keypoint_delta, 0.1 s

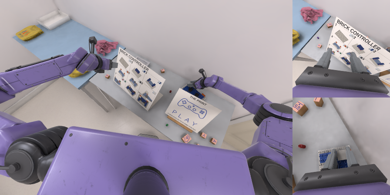R 368 716 475, -34 82 47, 80 0 59, 31. L -202 437 422, 17 74 64, 97 0 -26, 58. Base. Head 8 64. Camera 766, 0 90 44, 100 0 0

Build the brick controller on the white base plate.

R500508499508500504492500493 L500500500 B500500500
